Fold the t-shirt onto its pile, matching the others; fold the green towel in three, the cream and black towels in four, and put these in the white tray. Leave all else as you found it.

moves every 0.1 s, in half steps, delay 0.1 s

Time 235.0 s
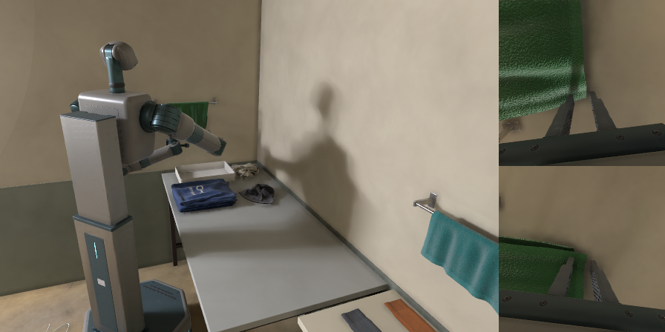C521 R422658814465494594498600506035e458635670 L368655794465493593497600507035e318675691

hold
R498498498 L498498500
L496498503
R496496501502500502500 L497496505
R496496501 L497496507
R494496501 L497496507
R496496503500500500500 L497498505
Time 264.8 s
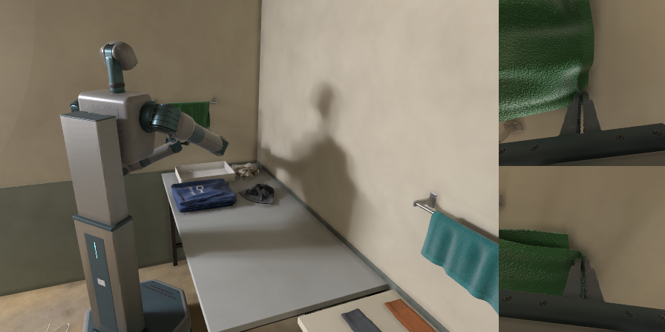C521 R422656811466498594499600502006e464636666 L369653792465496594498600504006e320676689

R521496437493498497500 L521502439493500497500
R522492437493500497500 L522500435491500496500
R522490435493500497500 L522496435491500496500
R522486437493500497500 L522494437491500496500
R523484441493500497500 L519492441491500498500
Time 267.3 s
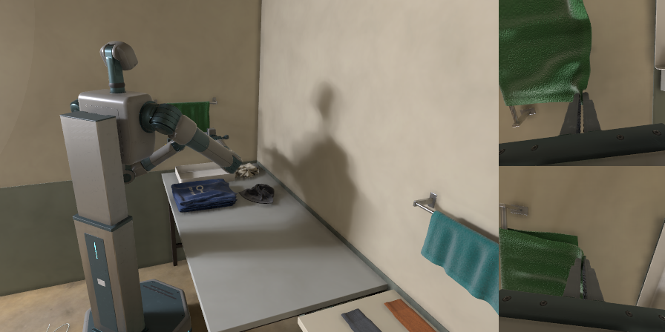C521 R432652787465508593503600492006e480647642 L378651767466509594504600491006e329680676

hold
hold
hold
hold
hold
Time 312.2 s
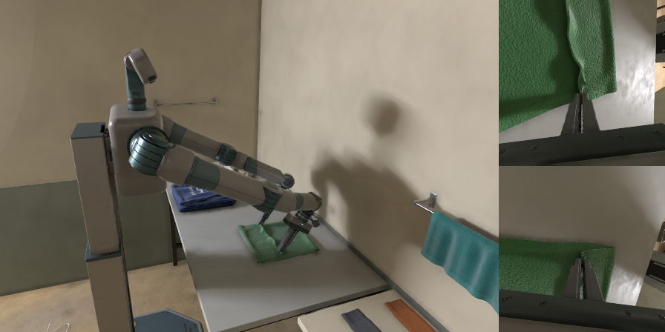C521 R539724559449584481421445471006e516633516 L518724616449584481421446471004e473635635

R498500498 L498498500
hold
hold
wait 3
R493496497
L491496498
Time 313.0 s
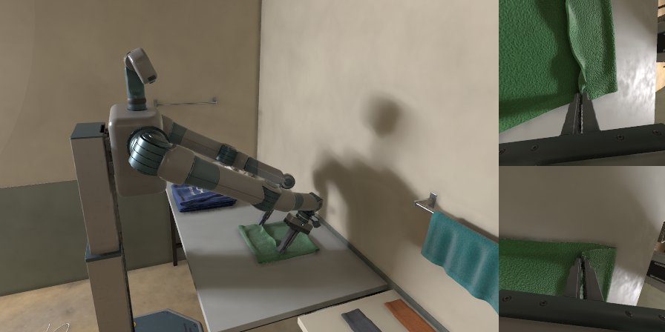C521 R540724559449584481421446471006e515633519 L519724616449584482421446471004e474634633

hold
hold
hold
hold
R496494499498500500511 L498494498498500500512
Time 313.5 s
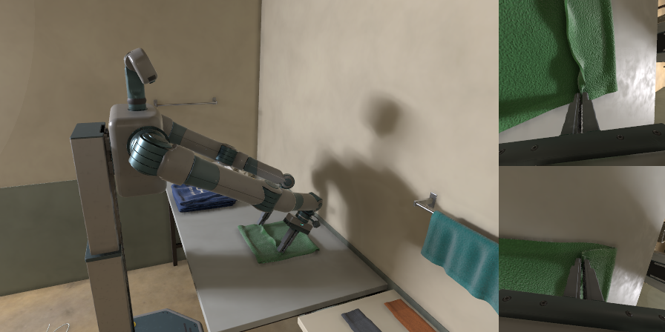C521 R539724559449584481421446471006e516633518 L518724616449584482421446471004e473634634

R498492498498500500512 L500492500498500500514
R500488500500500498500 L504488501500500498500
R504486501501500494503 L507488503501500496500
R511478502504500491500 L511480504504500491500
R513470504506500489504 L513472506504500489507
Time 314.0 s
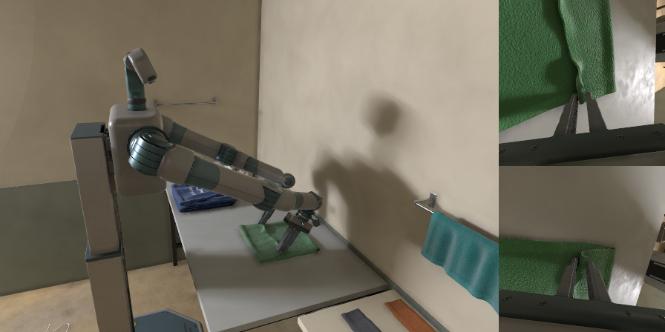C521 R540723559449584481421446472021e516633518 L519723616449584481421446471018e474634633

R519464504507502484500 L518464507505500483500e491478549
R523460506508500480506 L522460506508500478505
R529456505509500472500 L527456505509500472500
R533454504512500467506 L531454502512500467506
R537458501514500465500 L537458503512500465500
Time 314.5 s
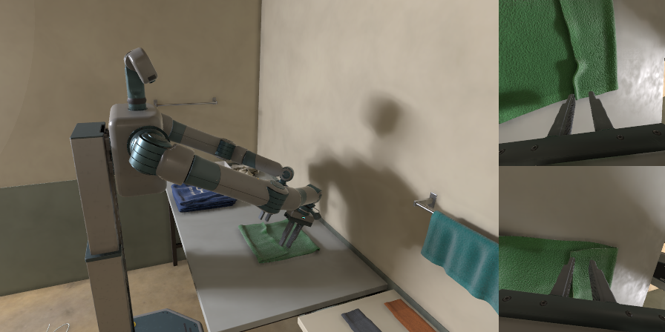C521 R544717560460590485415457469031e521629506 L524717617460591486415458469030e471630645

R541466500513500463504 L539466501513500463504
R543478502514500465500 L543478502512500465500
R544488504512500469503 L545486502510500468503
R544494506511500473500 L545492504509500472500
R542496506510500476500 L544496504508500476500
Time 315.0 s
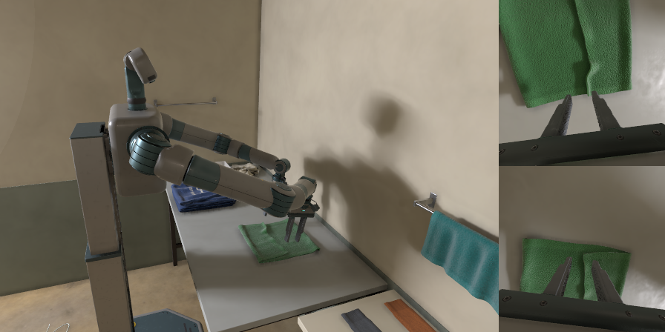C521 R553711561483598493408482466044e524624492 L532711618483598494408482466043e467626655

R540496505508500480500 L538498505506500480500
R533496504507500484503 L531498504505500483503
R527496503506500487500 L525498503506500487500
R521498502504500489500 L521498504504500489500
R513498502
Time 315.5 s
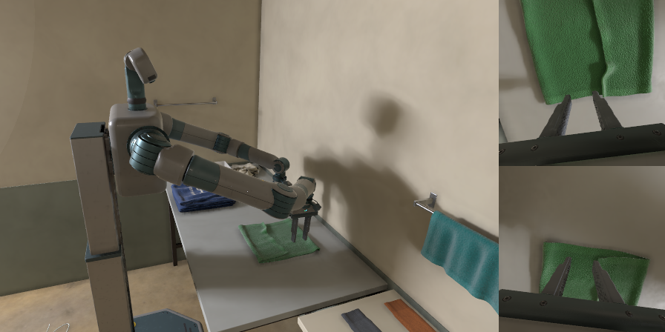C521 R561711562497600499406496466047e525623489 L540711619497600499406496466046e466626656

L506498501501500496500
hold
hold
hold
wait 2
R500498500 L500498500
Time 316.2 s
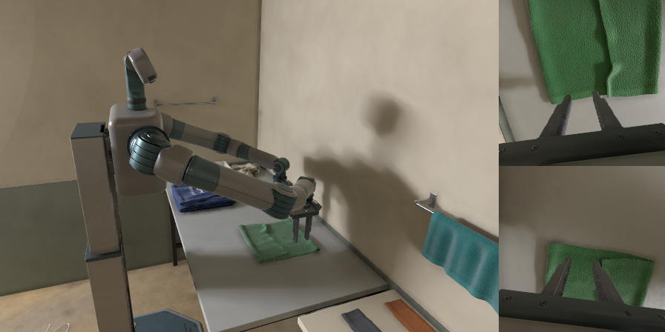C521 R563711562500600500406500466047e525623488 L542711619500600500406500466046e466626656

hold
hold
hold
hold
B503500500
B512500500
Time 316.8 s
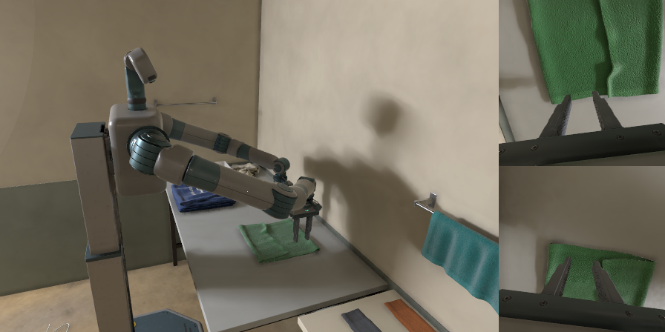C521 R563711562500600500406500466047e525623488 L542711619500600500406500466046e467626655

B523500500
B532500500
B534500500
B531500500
B521500500
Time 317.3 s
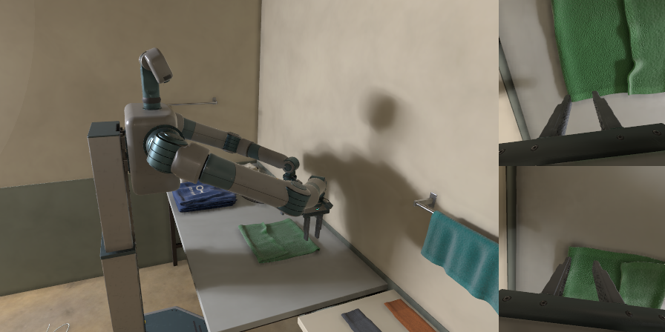C521 R577712567499600500406499466047e537623493 L557712624499600500406499466046e479626659

B509500500
hold
hold
hold
hold
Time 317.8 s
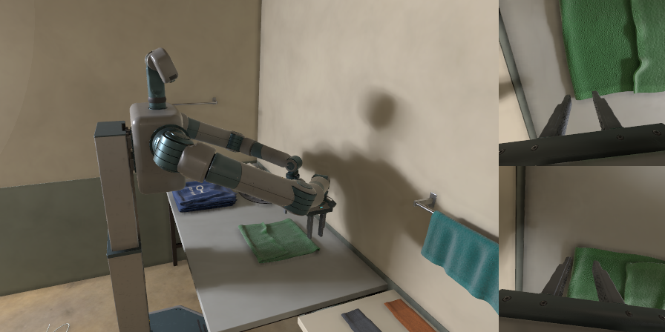C521 R579710568500600500406500466047e542623494 L558710625500600500406500466046e483626662

hold
hold
hold
hold
hold
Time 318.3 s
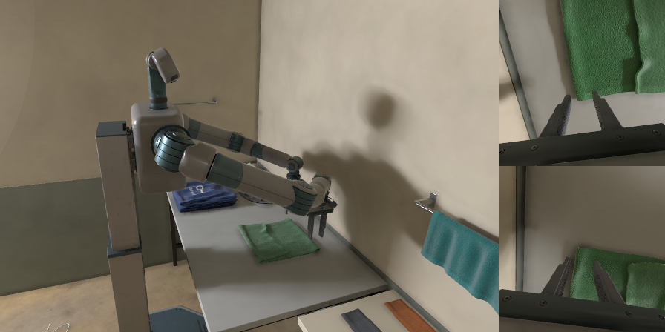C521 R580711568500600500406500466047e542623494 L559711625500600500406500466046e484626661

hold
hold
hold
hold
R498512498 L496512501
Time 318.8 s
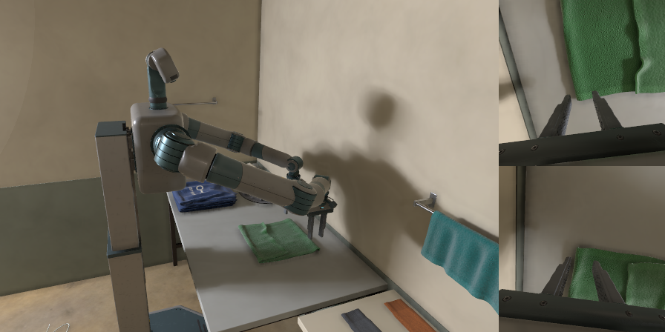C521 R580711568500600500406500466047e542623494 L559711625500600500406500466046e484626661

R500528498498500502500 L497528505498500502500
R501550496499500504500 L497550507499500504500
R504562497497500507500 L499560506497500507500
R503562495 L499562504497500507500
R503552495499500504500 L499552504
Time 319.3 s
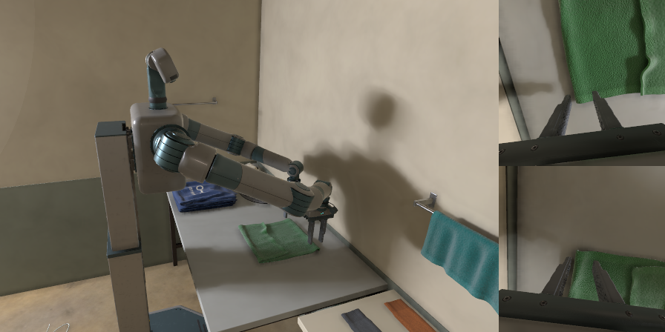C521 R581720568496600499406496466047e540627499 L559720627496600498406496466046e484630657

R502534498 L497534505
R498518498
hold
L498500500500500500500
hold
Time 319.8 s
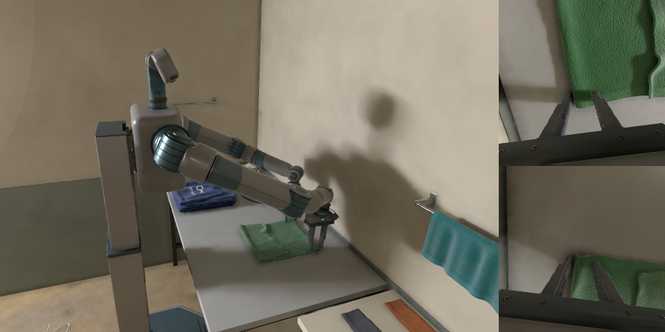C521 R581725567495600499406495466047e539630501 L559725627495600498406495466046e485632655

hold
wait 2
R498498498 L498498498
R498502498 L498500498
R498504498 L498502498
R498506498
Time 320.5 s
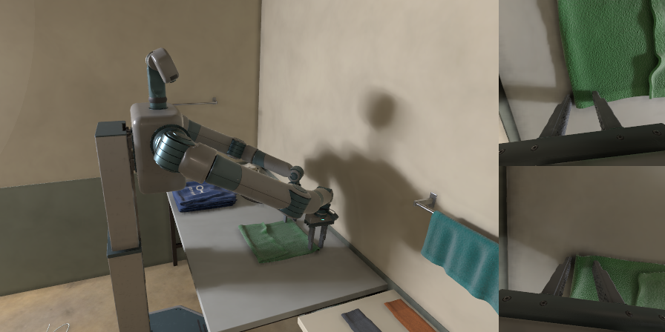C521 R581725567495600498406495466047e539630501 L560725627495600498406495466046e485632654

R498506500
L496502501
R496504501
R496504501 L496504501
R496506499
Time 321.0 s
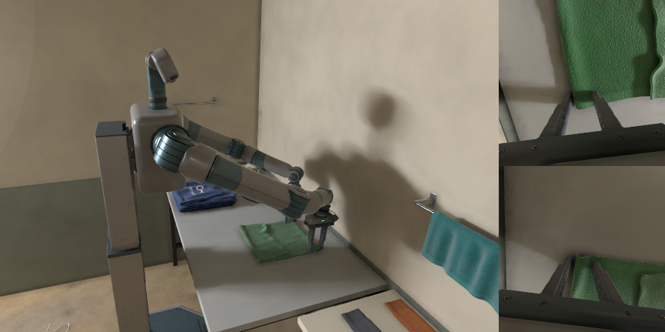C521 R581726567495600498406495466046e539630502 L559726627495600498406495466046e485633654

R496504499500500500493 L498504498500500500493
R493502497 L495502497
R491502498500500500493 L491502498500500500492
R489502496 L489500496
R489502496500500500490 L487500496500500500490
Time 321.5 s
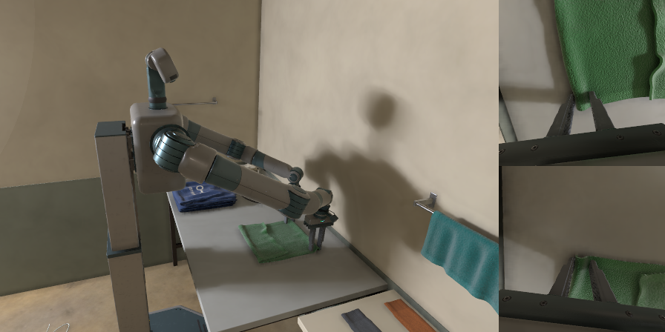C521 R581727567495600498406495466033e538631502 L559726627495600498406495466032e485633654

R487502494500500500490 L487502496500500500490
R487504494500500500493 L487502496500500500494
R487504494 L485502497
R487504494500500500494 L485502497500500500492
R486502492 L485502497500500500492
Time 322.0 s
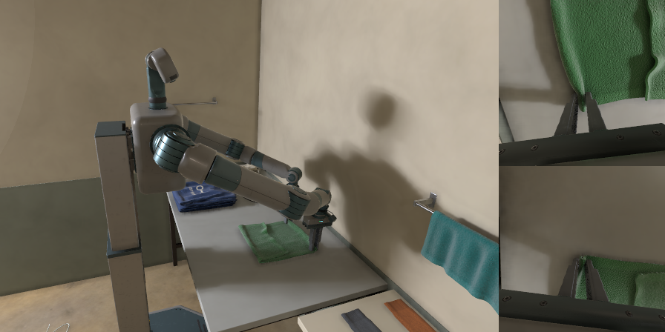C521 R579727567495600498406495465010e538631500 L557726626495600498406495466013e483634655

R486504492500502500495 L485502495500500500493
R484504493 L485504495500500500493
R485504495 L487504494500500500494
L489502496500500500494
R491502496 L491502498500500500494
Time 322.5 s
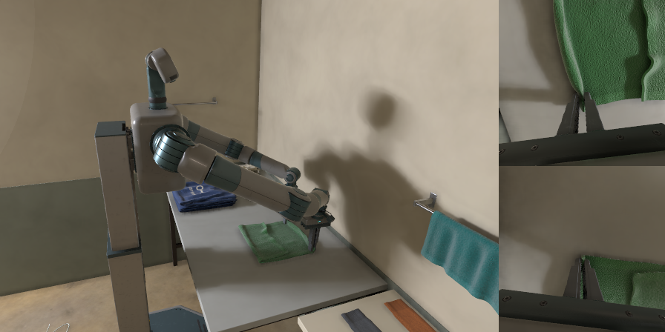C521 R577726566495600498406495466006e539631498 L555726625495600498406495466012e482634657

hold
hold
hold
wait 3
Re504492509
Re510478512
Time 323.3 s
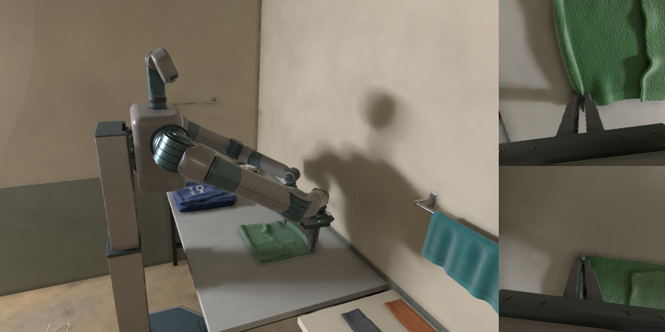C521 R576726566495600498406495466006e539631497 L555726625496600498406495466012e482634657

R496502499e515464515
Re518458519
R498502498500500500500e516456521
Re517454527
Re516454530
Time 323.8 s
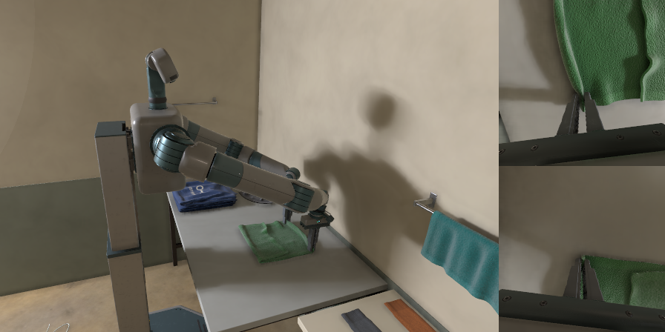C521 R576726566495600498406495466006e542624499 L555726625496600498406495466012e482634657

Re514456530
Re512458532
R493492497502500498500 L492494500502500498500
R489482494503500493500 L487482496503500495500
R482470493504500489500 L483470495504500491500
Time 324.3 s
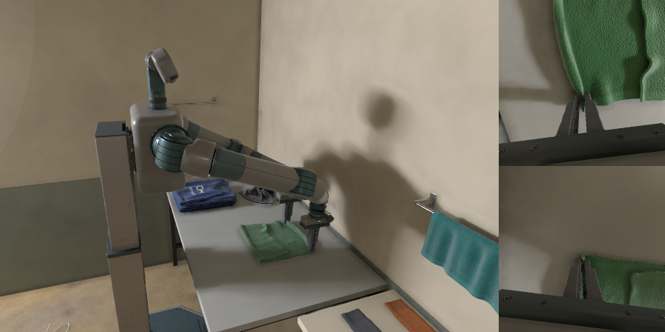C521 R576726566496600499406496466006e545613502 L554726625496600499406496466012e481634659

R480460492504500487500 L480460494504500489500
R476454490505500485500 L474456493505500485500
R471452489505500485500e510452466 L470454492505500485500
R467450486507500482500 L465450488507500482500
R461446485508500480500 L461446485506500480500
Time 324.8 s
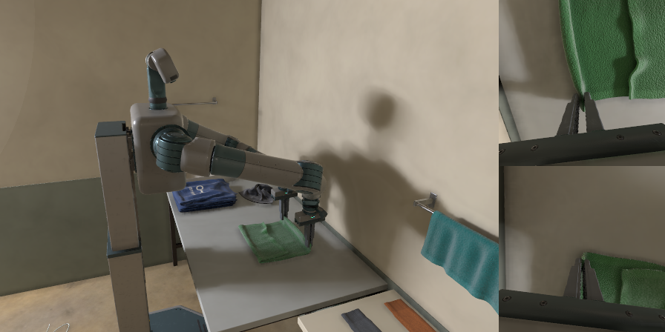C521 R572718564506600502406506466006e547605495 L550718624505600502406506466012e477633666

R452446483508500478500 L452446481508502478500
R444446482510500476500 L445448480510500476500
R435452478509500474500 L437454478509500474500
R430460475511500471500 L430460475511500471500
R426468473510500469500 L425468472510500469500
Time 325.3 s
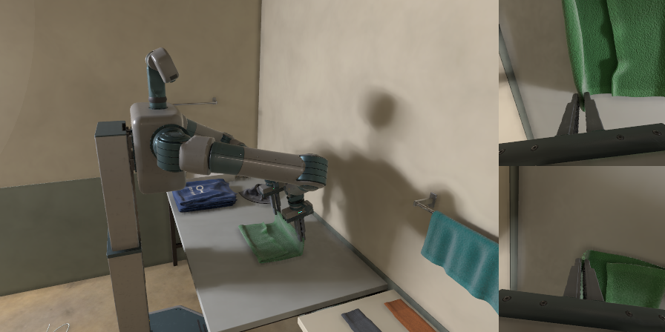C521 R562709560522597508409523466006e548596485 L540708620522597509409524467012e469631675

R422476474512500469500 L423474472510500469500
R424490474512500469500e491540473 L425488472509500472500
R428506477511500471500 L430506473509500474495
R437522479511500473500 L434524476510502476495
R442534483510500476500 L441536479508500476500e466546492
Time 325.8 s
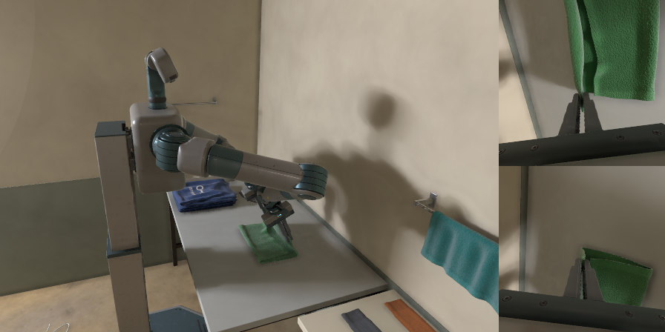C521 R547706555541590515416544469006e547601477 L526706615541590515416544469006e460637680

R452536485508500480500e486566503 L452536483506500480500
R457530490507500484500e495538525 L461530487505500485500
R463524497506500489500e517474586 L469524490504500489500
R470520493502500491500e525426644 L471522489504500491490
R478516492498502492500e524416656 L469522490504500489500
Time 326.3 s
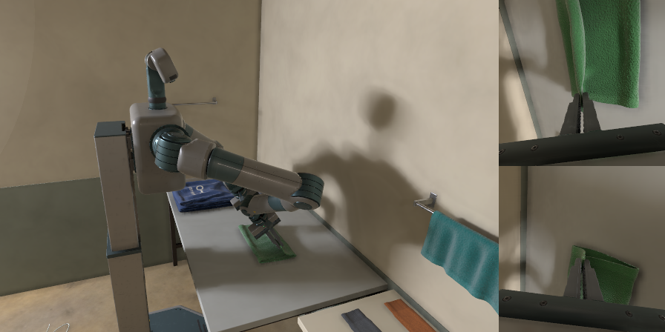C521 R538713553552583520422555472005e545611481 L517712612551584519421555471005e454644678

Re510442616 L472520491
L478514494503500493500
R498500492
R499500494
L497500496
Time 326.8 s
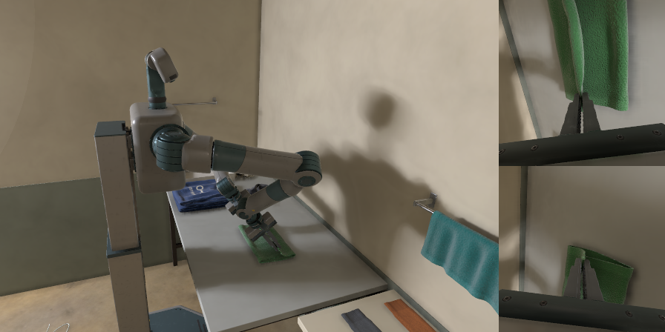C521 R536715551554582518423557472005e548600501 L513716610555581521424559472005e452649676

hold
L498498500500500498500
L498498500
hold
hold
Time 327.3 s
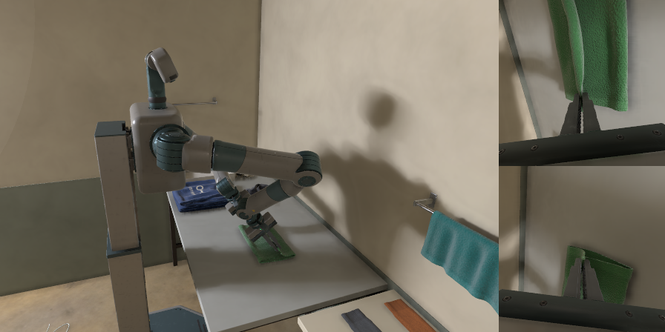C521 R536715551554582518423557472005e548600501 L513716610555581521424559472005e451649676

R491504496500500500500 L493502497500500502500
R484508493500500502500 L489506496499500504500
R474516491499500506500 L482510493497502507500
R467520488500500508500 L476514490496502509500
R462522485498498511500e496526478 L469518488494500513500
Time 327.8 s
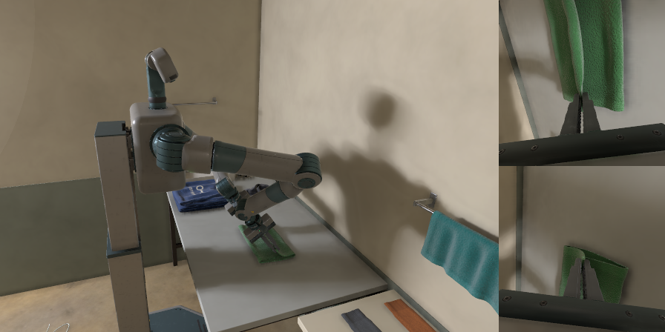C521 R534716550552583518422555472005e547602501 L512717610553582520422557472005e451649676

R460524483498498513500e495532464 L465520486495500515500
R462522485496500513500e494534460 L465518486495500515500
R469518488498500511500e495528464 L469516488496500513500
R478510492498500509500e495518476 L478510492
R487504496
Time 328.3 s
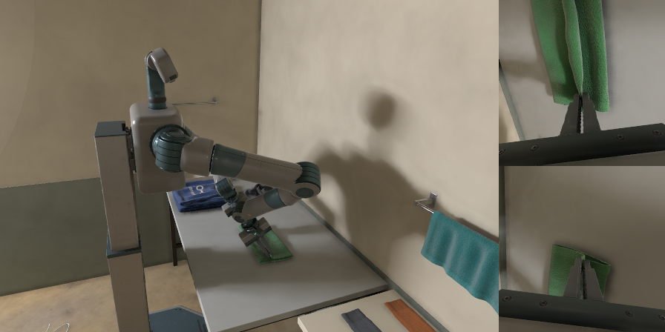C521 R527721547546587516418548470005e547608495 L506721607545588517418548470006e450650676

L493502497498500502500
L496500499
hold
hold
R495498497499500504510e500496492 L496498499497500505510
